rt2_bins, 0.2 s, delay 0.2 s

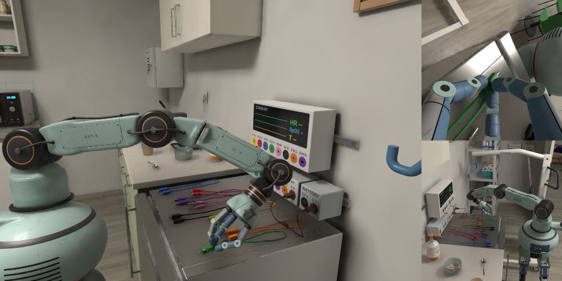R -345 -437 49, -1 73 -68, 86 36 37, 9, tips 0 -15 146, 8 4 143, -11 7 146. Base. Camera -911 -195 483, 90 -37 -24, -38 -93 0

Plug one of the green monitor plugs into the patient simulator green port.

0 128 128 134 124 133 124 255 128 128 128 128 128 128 128 128 128 128 128 128
